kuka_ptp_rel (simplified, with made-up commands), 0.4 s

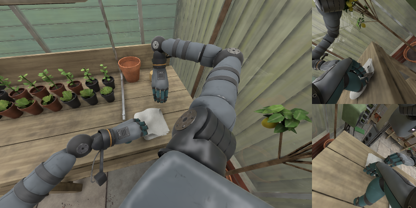R joints 33 97 -33 98 115 -102 -122, 275 -428 81, 15 -19 -97, -60 76 -24, 85, tips 15 -3 124, 21 96 125, 4 96 125, -13 97 122, -27 96 107. L joints 69 11 -91 103 105 -36 -63, 250 -200 29, 2 -49 -87, 63 68 -36, 0, tips 16 -43 122, 20 -60 124, 4 -57 125, -12 -58 121, -28 -56 109. Torso joints 689. Camera 94 -69 465, 33 -55 -77, -85 -52 0

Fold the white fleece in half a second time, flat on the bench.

R: PTP_REL {A1 -0.01, A2 0.00, A3 -0.02, A4 -0.04, A5 0.00, A6 0.01, A7 -0.05}
L: PTP_REL {A1 -0.84, A2 4.22, A3 1.14, A4 2.54, A5 1.21, A6 -1.53, A7 -2.21}
L: GRIP(0.0)
